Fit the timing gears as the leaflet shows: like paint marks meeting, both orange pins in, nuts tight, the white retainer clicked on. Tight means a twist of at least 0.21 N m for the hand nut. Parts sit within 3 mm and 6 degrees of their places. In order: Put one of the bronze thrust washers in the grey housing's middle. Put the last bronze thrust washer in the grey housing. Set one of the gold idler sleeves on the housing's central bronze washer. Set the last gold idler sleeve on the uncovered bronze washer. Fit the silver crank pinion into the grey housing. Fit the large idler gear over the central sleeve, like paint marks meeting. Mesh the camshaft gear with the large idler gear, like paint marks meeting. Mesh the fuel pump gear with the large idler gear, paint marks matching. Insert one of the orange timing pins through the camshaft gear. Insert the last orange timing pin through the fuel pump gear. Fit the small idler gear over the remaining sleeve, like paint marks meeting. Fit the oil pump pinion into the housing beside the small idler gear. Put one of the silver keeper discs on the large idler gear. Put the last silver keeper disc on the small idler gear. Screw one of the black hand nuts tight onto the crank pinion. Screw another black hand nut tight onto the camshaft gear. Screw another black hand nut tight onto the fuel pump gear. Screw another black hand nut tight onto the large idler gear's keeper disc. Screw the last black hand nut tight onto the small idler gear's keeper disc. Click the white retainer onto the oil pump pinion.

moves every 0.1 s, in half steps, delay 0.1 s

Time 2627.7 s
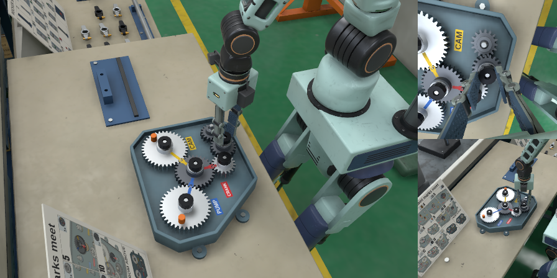C549 R524679410500600500572500570031e570535416

hold
hold
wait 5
R500500500500500500478
hold
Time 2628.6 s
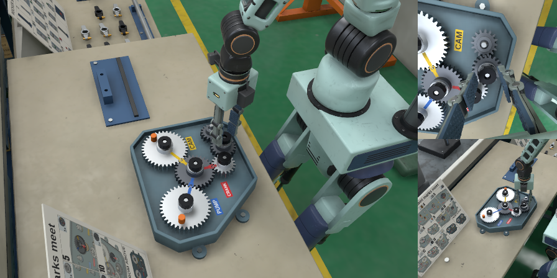C549 R524679410500600500572500570041e570535416

hold
hold
hold
hold
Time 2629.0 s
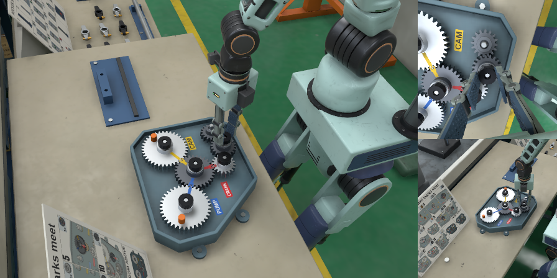C549 R524679410500600500572500570032e570535416

hold
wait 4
R500500500500500500514
R500500500500500500509
hold
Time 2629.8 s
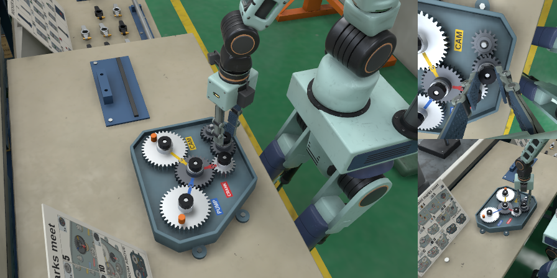C549 R524679410500600500572500570032e570535416

hold
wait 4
R500500500500500500478
hold
hold
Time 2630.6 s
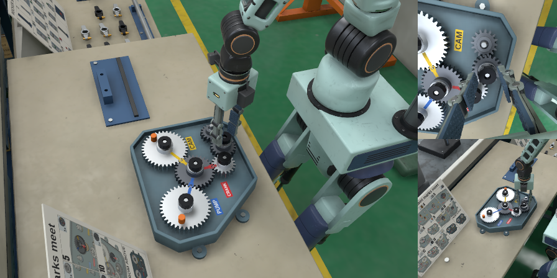C549 R524679410500600500572500570038e570535416

hold
hold
hold
hold
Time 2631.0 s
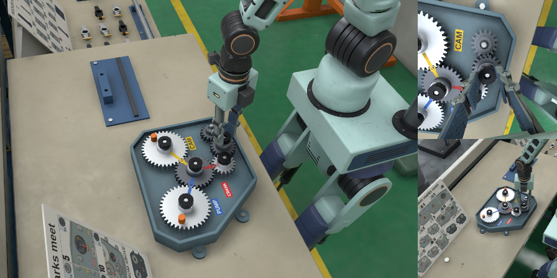C549 R524679410500600500572500570031e570535416

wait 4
R500500500500500500515
R500500500500500500509
hold
hold
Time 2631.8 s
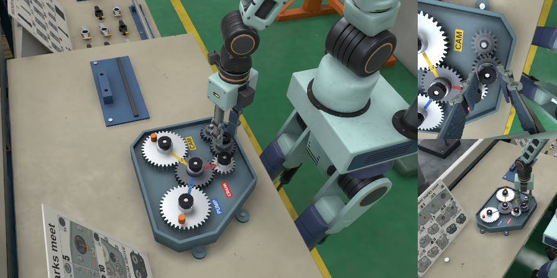C549 R524679410500600500572500570041e570535416

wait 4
R500500500500500500478
hold
hold
hold
